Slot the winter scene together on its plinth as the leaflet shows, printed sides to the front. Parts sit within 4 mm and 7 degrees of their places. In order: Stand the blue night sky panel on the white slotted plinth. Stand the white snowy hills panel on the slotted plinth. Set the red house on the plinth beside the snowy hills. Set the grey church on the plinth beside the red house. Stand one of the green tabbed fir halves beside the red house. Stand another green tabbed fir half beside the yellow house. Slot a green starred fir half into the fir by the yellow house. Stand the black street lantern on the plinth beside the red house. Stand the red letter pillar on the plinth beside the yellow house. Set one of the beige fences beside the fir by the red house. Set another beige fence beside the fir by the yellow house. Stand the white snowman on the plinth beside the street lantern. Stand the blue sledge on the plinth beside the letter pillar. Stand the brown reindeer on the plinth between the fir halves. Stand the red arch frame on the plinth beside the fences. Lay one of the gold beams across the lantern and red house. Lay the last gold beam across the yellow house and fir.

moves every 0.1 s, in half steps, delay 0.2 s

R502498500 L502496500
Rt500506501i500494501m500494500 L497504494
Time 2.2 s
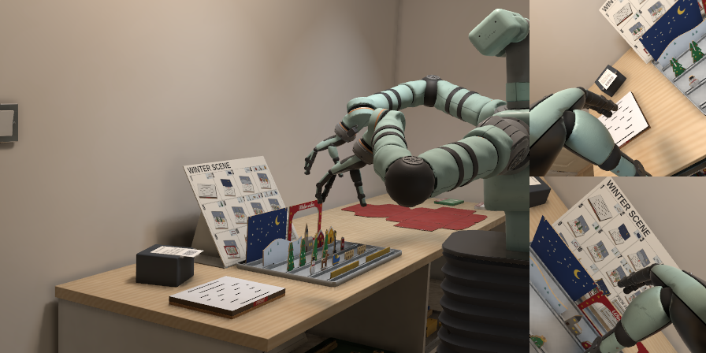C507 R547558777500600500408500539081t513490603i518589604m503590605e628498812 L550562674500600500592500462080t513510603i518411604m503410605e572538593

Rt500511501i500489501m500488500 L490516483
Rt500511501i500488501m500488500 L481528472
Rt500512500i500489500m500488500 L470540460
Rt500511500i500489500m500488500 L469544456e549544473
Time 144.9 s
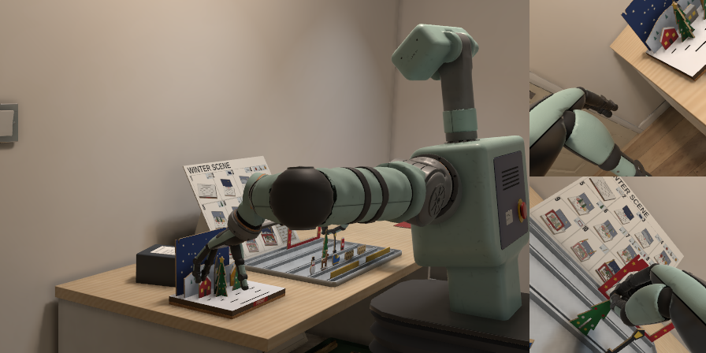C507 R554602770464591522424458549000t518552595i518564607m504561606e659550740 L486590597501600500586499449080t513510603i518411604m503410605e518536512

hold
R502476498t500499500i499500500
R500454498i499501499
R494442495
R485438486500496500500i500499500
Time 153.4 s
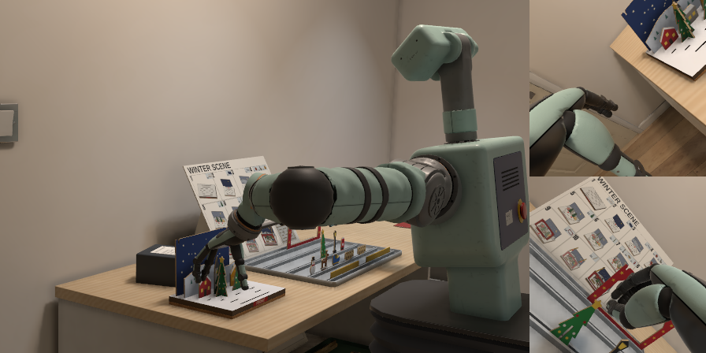C507 R555595770461589525425454548007t517545599i517565605m504565606e661551739 L486590597501600500586499449080t513510603i518411604m503410605e518535512

hold
hold
R500496496
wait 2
R500496498
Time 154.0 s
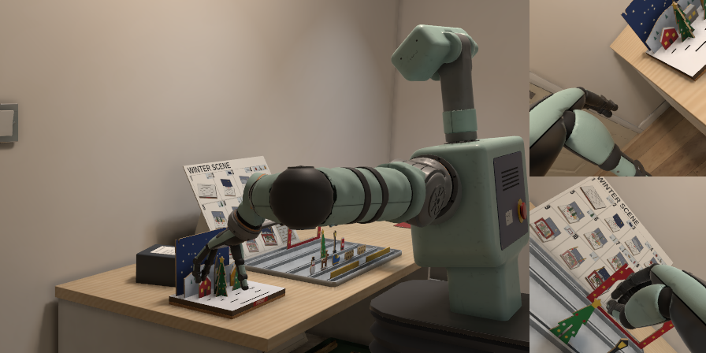C507 R555595770461589525425454548007t517545599i517565605m504565606e661551739 L486590597501600500586499449080t513510603i518411604m503410605e518535512

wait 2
R490500497496498496500
R480502498495498491500
R486504498497500494500
R496506498
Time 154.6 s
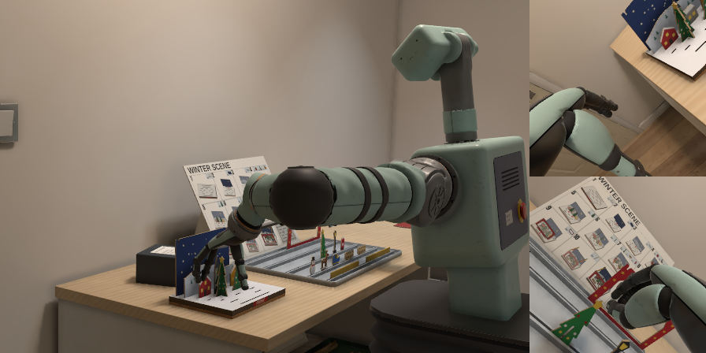C507 R553595770463590523424456548007t517545599i517565605m504565606e658550741 L486590597501600500586499449080t513510603i518411604m503410605e518535512

R502512498
R502518498
R502520498
R502520498
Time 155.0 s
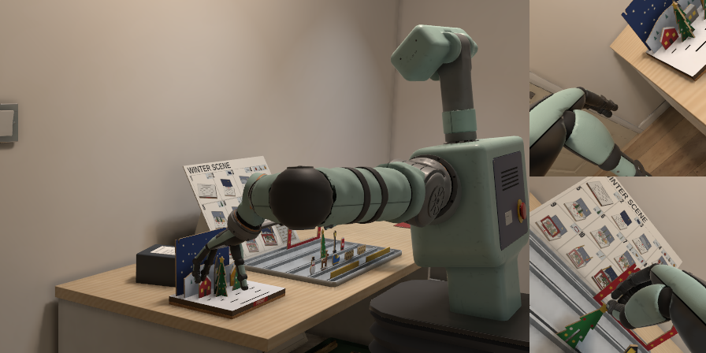C507 R552598770465591523423458548007t517545599i517565605m504565606e657553741 L486590597501600500586499449080t513510603i518411604m503410605e518535512

hold
R500500498
hold
hold
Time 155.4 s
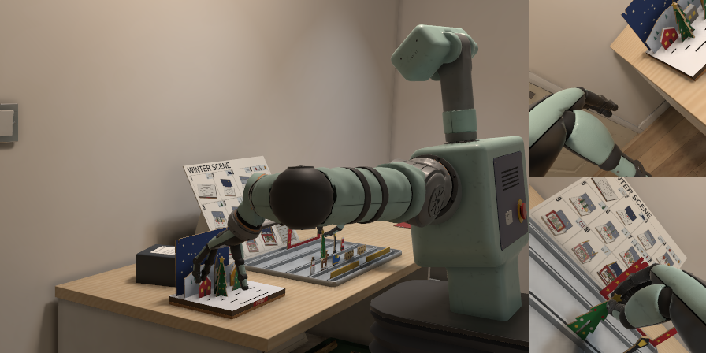C507 R552602770465591522423458548007t517545599i517565605m504565606e657556740 L486590597501600500586499449080t513510603i518411604m503410605e518535512

Rt501506497i501498501m500497500
R502498500
Rt501505497i500498500
Rt501503498i500497500m500498500
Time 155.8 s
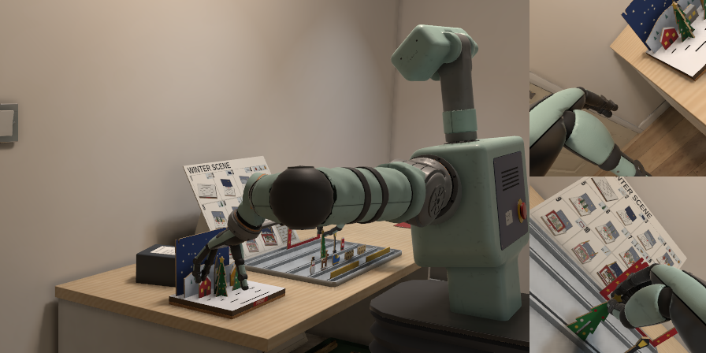C507 R551602769465591523423458548004t518548598i518564606m504564606e657556740 L486590597501600500586499449080t513510603i518411604m503410605e518535512

R502496498t500502498i500497500
Rt500502498i500497500
Rt501503498i500496500
Rt501503498
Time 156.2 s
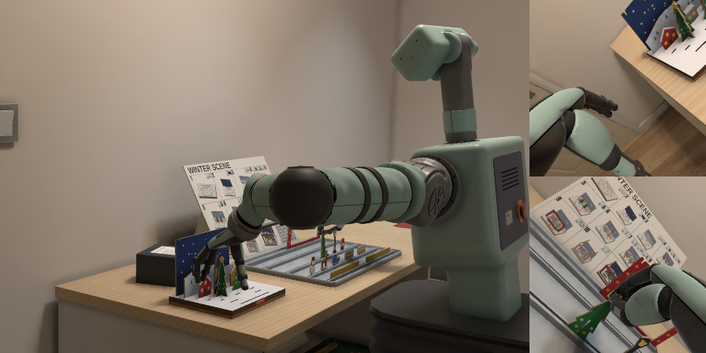C507 R552602770465591523423458548000t518551596i518562606m504561605e657556740 L486590597501600500586499449080t513510603i518411604m503410605e518535512

Rt501504498i499497500
Ri499498500
Rt500503499i499499500
Rt500501500i499500500
hold
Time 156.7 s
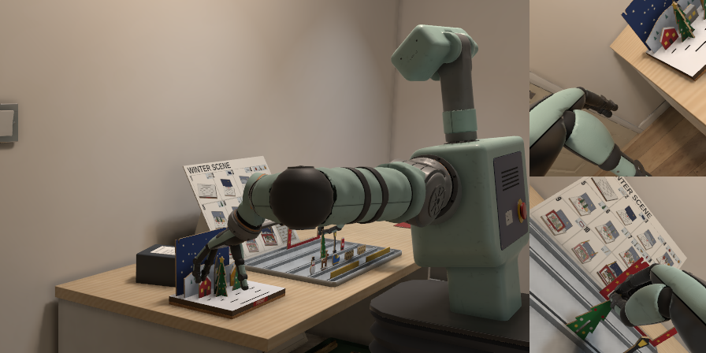C507 R552602770465591523423458548000t519553595i517562606m504561605e657556740 L486590597501600500586499449080t513510603i518411604m503410605e518535512

R502492498
R502486500
R500482500
R500480498
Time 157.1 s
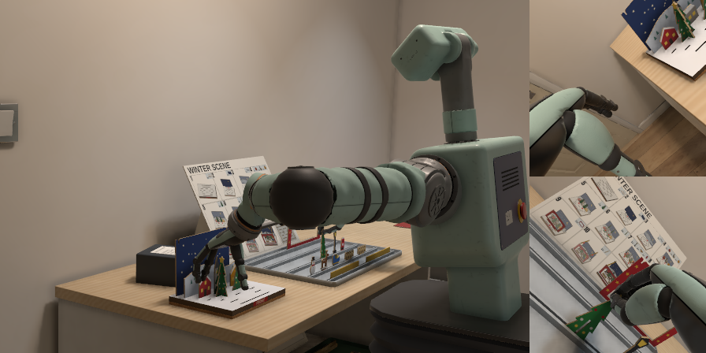C507 R552601770465591523423458548000t518552596i517563606m504561605e657555740 L486590597501600500586499449080t513510603i518411604m503410605e518535512

R502476498t500499500
R502474498
hold
R502494498t500499499i501499500
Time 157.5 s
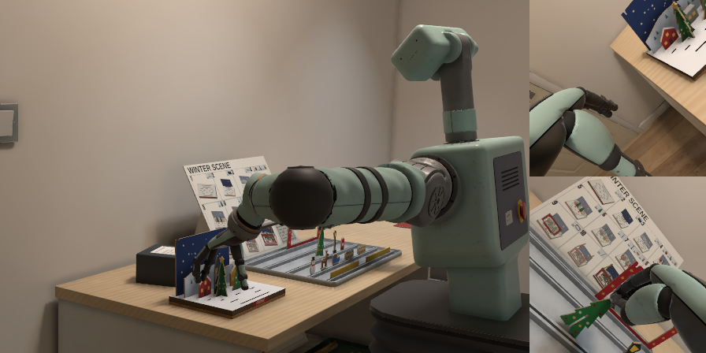C507 R552597770465591523423458548000t518552596i517563606m504561605e657551741 L486590597501600500586499449080t513510603i518411604m503410605e518535512

R502496498
Rt500500499
Rt500501500
Rt500502500
